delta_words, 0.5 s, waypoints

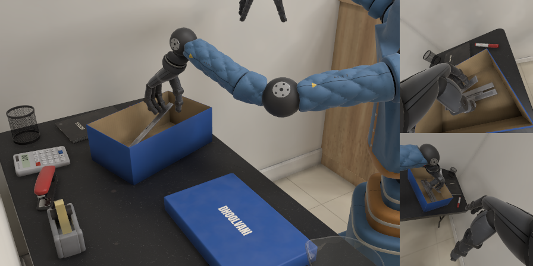R 177 338 1301, 0 100 0, -96 0 26, 96, tips 17 -13 122, 29 106 124, 6 107 125, -18 107 121. L -101 557 1162, 15 98 -9, 85 -17 -50, 41, tips 17 -18 124, 26 -76 125, 6 -76 124, -15 -76 121. Camera 685, -1 49 87, 100 2 0

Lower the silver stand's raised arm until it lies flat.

R right 0 tipaway 0 L right 19 down 67 away 21 tipaway 0 open 1t500500500i500500500m500500500r500500500
